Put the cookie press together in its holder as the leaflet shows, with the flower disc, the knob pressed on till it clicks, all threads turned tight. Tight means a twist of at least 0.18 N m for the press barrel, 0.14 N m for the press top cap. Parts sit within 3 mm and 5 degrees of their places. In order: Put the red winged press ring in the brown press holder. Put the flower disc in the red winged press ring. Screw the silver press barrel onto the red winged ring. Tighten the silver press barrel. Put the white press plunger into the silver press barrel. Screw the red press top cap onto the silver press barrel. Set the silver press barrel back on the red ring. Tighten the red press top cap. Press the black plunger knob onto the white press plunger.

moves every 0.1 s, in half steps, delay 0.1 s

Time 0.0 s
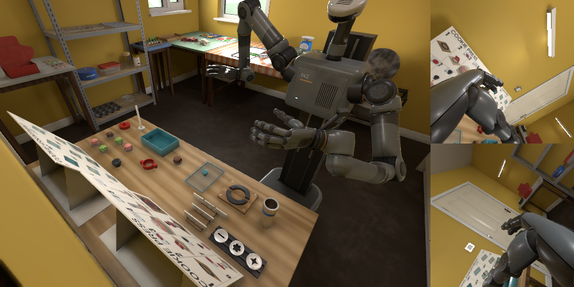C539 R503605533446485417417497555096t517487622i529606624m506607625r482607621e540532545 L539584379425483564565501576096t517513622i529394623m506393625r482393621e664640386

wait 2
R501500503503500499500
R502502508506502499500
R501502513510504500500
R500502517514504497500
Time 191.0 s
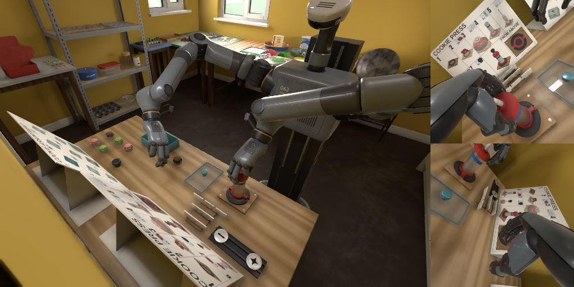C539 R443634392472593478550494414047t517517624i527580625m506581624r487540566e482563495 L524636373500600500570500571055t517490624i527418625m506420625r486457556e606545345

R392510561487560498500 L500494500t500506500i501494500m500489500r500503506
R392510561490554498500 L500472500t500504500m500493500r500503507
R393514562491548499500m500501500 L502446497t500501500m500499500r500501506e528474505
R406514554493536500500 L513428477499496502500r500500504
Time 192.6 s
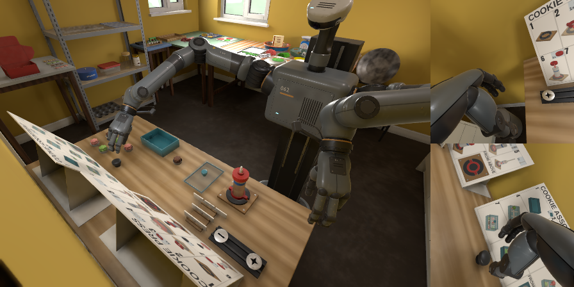C539 R400640418463592485491480402052t517512624i527581625m506581624r487540567e482568499 L564612323495600495514506599069t517496624i527411625m506411625r487460567e658548345

L566500446497486501500
L549506461498492499500
L534508472
L517506485
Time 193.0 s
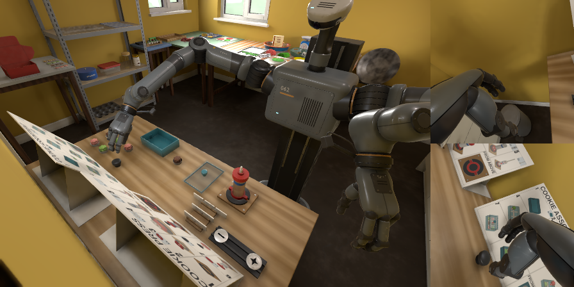C539 R400640418463592485491480402052t517512624i527581625m506581624r487540567e482568499 L578612310495600493502508600069t517496624i527411625m506411625r487460567e670554349

hold
L500500500
hold
R498502499501502498500
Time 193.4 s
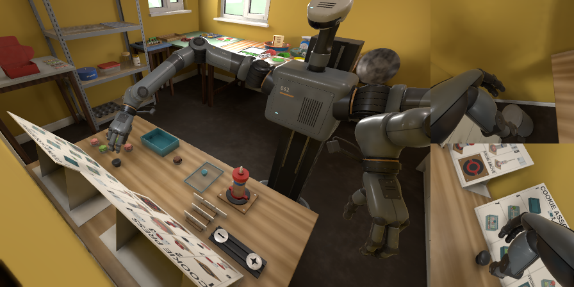C539 R400640418463592485491480402052t517512624i527581625m506581624r487540567e482568499 L580612308495600492501508600069t517496624i527411625m506411625r487460567e672556350

R489510495504510488500
R481518489505518479500
R475524487508524474500
R473526486509526470500e480508430
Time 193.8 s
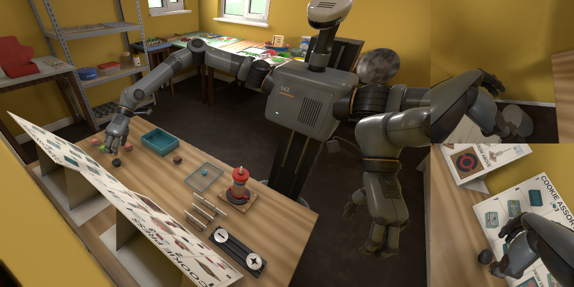C539 R398643416472596490480484403052t517512624i527581625m506581624r487540567e480569495 L580612308495600492501508600069t517496624i527411625m506411625r487460567e672556350

R471526485509526470500
R471524485508524471500
R476522488507520476500
R482516490505516482500
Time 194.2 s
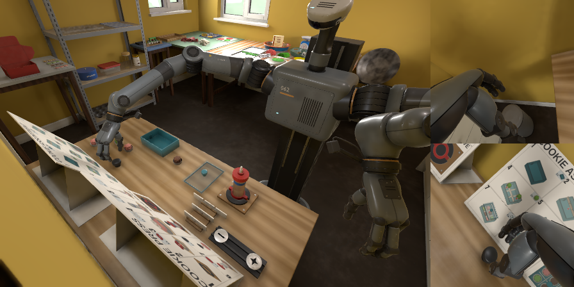C539 R393649414494600498461496408052t517512624i527581625m506581624r487540567e476573479 L580612308495600492501508600069t517496624i527411625m506411625r487460567e672556350

R490508493
R498502499501504498500
hold
hold
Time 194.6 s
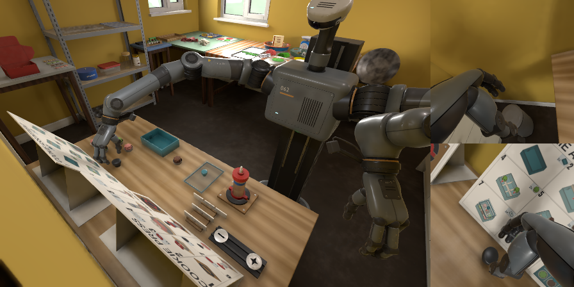C539 R391651413500600500455500411052t517512624i527581625m506581624r487540567e476577472 L580612308495600492501508600069t517496624i527411625m506411625r487460567e672556350

R502514501
R504528501
R506532502
R505528503
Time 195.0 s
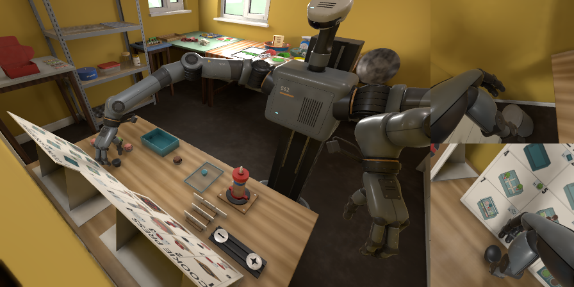C539 R392654413500600500455500411052t517512624i527581625m506581624r487540567e476578472 L580612308495600492501508600069t517496624i527411625m506411625r487460567e672556350

R503526502
R501522498
R500514500
R500506500
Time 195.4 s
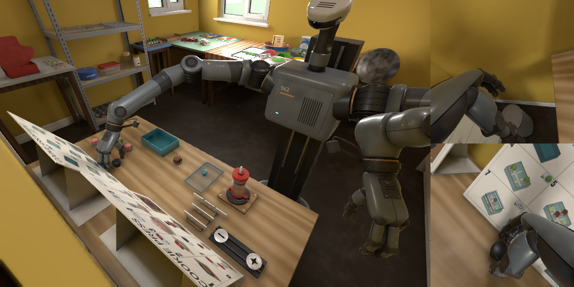C539 R392660413500600500455500411052t517512624i527581625m506581624r487540567e475581472 L580612308495600492501508600069t517496624i527411625m506411625r487460567e672556350

hold
hold
Rt500503500i500497500m500497500
Rt500509500i499492500m500492500
Rt500512500i499488500m500488500
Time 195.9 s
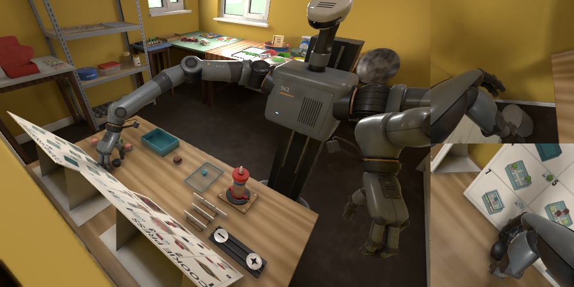C539 R392660413500600500455500411051t517513624i527580625m506581624r487540567e475582472 L580612308495600492501508600069t517496624i527411625m506411625r487460567e672556350

Rt500511500i499488500m500488500
Rt500510500i499495500m500495500
Rt500500499i500498500m500500499
Rt501510497i500495498m500496498r500500499
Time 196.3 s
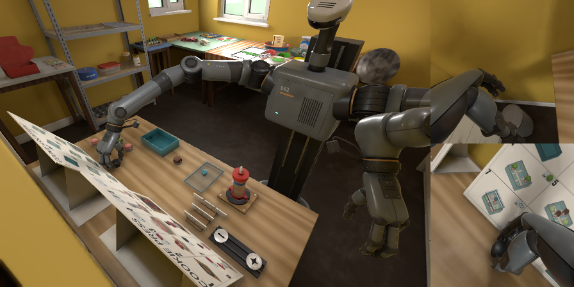C539 R392660413500600500455500411032t517521624i526570625m506570625r487540567e475581472 L580612308495600492501508600069t517496624i527411625m506411625r487460567e672556350

R500500500t502519495i499489497m500491497r500500497
R500498500t503526492i499486496m500488496
R500486500r500500497
R500472500t503526492i499485496m500488496r500500497
